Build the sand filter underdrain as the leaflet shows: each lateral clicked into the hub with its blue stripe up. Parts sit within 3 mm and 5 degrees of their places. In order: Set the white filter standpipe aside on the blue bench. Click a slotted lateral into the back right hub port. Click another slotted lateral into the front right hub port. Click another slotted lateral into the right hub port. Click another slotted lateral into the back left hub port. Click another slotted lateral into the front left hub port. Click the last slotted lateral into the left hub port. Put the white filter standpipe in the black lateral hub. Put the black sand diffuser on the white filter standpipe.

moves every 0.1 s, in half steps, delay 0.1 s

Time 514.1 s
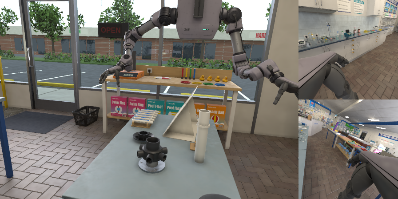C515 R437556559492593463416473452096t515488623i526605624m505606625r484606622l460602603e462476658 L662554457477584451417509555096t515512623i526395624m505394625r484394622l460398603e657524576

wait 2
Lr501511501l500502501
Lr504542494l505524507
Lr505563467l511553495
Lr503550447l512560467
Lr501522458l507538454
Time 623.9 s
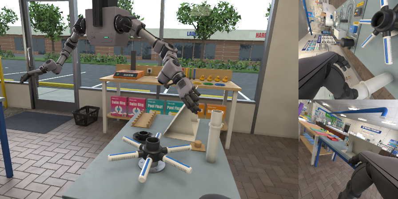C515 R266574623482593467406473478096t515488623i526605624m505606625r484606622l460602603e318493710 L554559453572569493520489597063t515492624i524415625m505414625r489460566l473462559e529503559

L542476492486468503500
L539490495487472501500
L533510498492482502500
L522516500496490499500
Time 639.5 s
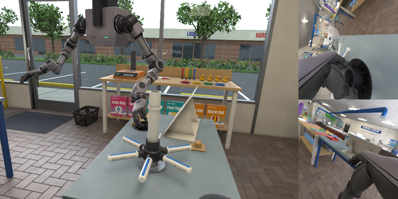C515 R266574623482593467406474478096t515488623i526605624m505606625r484606622l460602603e318493710 L493599500545586477546500589050t514489625i523423625m505425625r489460559l473462554e513529603

L485394451
L483398450499498497500
L483398450501498496500t504466493i499517497r500499499l500499498
L484396448
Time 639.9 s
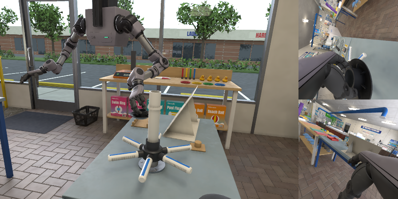C515 R266574623482593467406474478096t515488623i526605624m505606625r484606622l460602603e318493710 L490577490547585477545499589050t514490625i523423625m505425625r488459557l473461553e521524592

L483396450499498497500
L485396451498498496500r500499499l500499499
L483396450
L486394449499498497500
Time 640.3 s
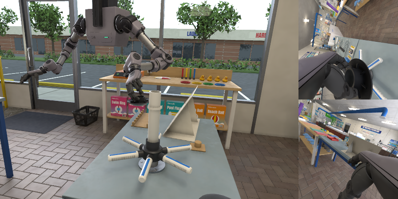C515 R266574623482593467406473478096t515488623i526605624m505606625r484606622l460602603e318493710 L487556480549584477544499590051t515489625i523423626m505425625r488458556l472460551e525518578

L489394449
L495398446499498497500
L503402442499500497500
L516414434
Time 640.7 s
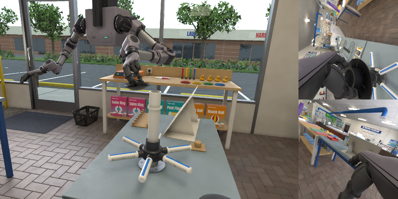C515 R266574623482593467406473478096t515488623i526605624m505606625r484606622l460602603e318493710 L485535469550583477543498590051t515489625i523423626m505425625r488457556l472460550e527509562

L531426422500500500500
L547454413501502503500
L559482412501504506500
L570508417500504507500
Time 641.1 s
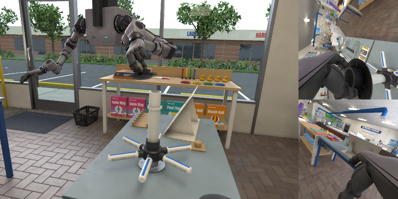C515 R266574623482593467406473478096t515488623i526605624m505606625r484606622l460602603e318493710 L492522453549584478544498590051t515489625i523423626m505425625r488457556l472460550e527500550

L570524429500504507500
L549536453498502506500
L530538474
L511526491
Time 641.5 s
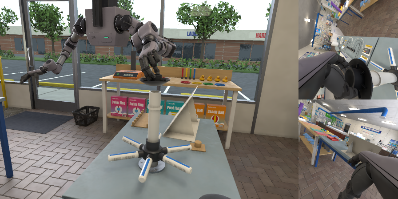C515 R266574623482593467406473478096t515488623i526605624m505606625r484606622l460602603e318493710 L504527441545587478546500589051t515489625i523423626m505425625r488457556l472460550e525498546

L504512498
hold
hold
L500500500
hold
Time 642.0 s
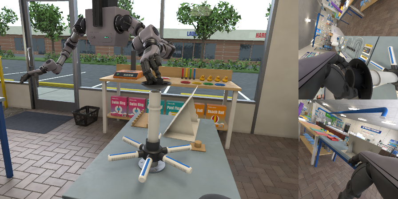C515 R266574623482593467406473478096t515488623i526605624m505606625r484606622l460602603e318493710 L505529440545586477546500589051t515489625i523423626m505425625r488457556l472460550e524500547

hold
L501504498502502504500
L501508496503502507500
L501510496503500507500
L498512496502500504500
L499514497502500504500
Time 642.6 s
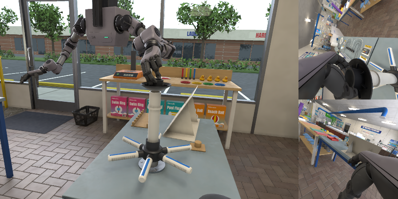C515 R266574623482593467406473478096t515488623i526605624m505606625r484606622l460602603e318493710 L505530439542588478546500589051t515489625i523423626m505425625r488457556l472460550e524500547

L501516498
L500518500500500500500
L500520500
L500526500
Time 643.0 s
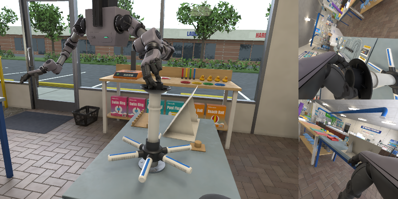C515 R266574623482593467406473478096t515488623i526605624m505606625r484606622l460602603e318493710 L505534439540589479546500589051t515489625i523423626m505425625r488457556l472460550e523502547

L500532500
L499540502
L500542500
L500538500
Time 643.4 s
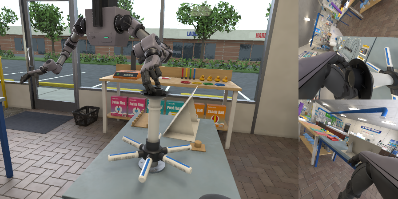C515 R266574623482593467406473478096t515488623i526605624m505606625r484606622l460602603e318493710 L505540439540589479546500589051t515489625i523423626m505425625r488457556l472460550e520506548

L500534500
L500526500
L500520500
L500510500
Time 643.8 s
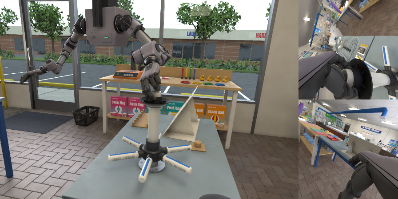C515 R266574623482593467406473478096t515488623i526605624m505606625r484606622l460602603e318493710 L505548439540589479546500589051t515489625i523423626m505425625r488457556l472460550e517510549

hold
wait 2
Lt502482498i499509499m500508498
L500502500t501500500i500501500m500501500
Lt500501500i500499500m500499500
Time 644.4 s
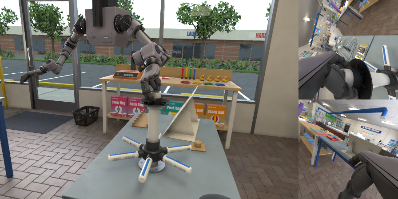C515 R266574623482593467406473478096t515488623i526605624m505606625r484606622l460602603e318493710 L505548439541589478546500589051t515490625i523423626m505425625r488457556l472460550e517511549

hold
Lt500499500i500499500m500499500
Lt500499500i500499500m500499500
Lt500503500i501494500m500494500
Lt500506500i501491500m500490500r500502505l500501504
Lt500508500i501489500m500488500r500501505l501502506
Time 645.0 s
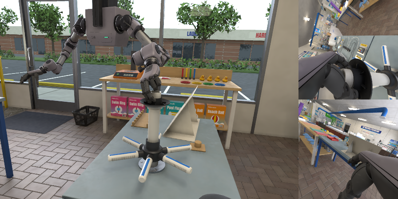C515 R266574623482593467406473478096t515488623i526605624m505606625r484606622l460602603e318493710 L505549439540589479546500589057t515493624i523420626m505421625r488457556l472460550e517511549

Lt500504500r500501505l501502506
Lt501500500r500501505l500501504
L499496502t501500500i500497500m500496500r500501505l500501503
L493484503t500504500i501494500m500493500
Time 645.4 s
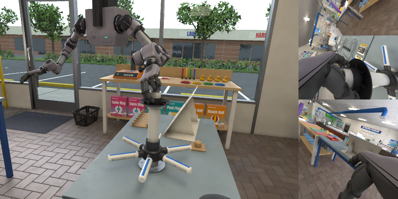C515 R266574623482593467406473478096t515488623i526605624m505606625r484606622l460602603e318493710 L505549439540589479546500589074t515499624i524409626m505410625r489459562l473462557e517511549

L488472507t500508500i501491500m500491500l500500502
L483464508t500510499m500490500
L481458511t500509499i501492499m500490500
L481454511
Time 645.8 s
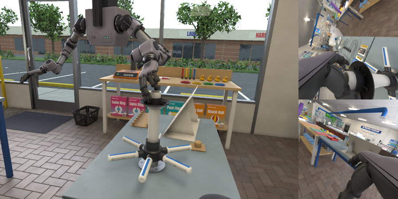C515 R266574623482593467406473478096t515488623i526605624m505606625r484606622l460602603e318493710 L503544440540589478546500589091t515507624i525400626m505400626r489460566l473462559e518509549

L478452511
L475446512
L474444514
L479450513
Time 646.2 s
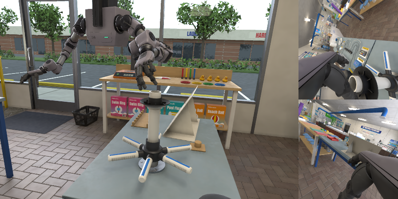C515 R266574623482593467406473478096t515488623i526605624m505606625r484606622l460602603e318493710 L498534442540589478547500589096t515512623i526395624m505394626r489460566l473462560e521505548

L484464509
L492480504
hold
L500500500
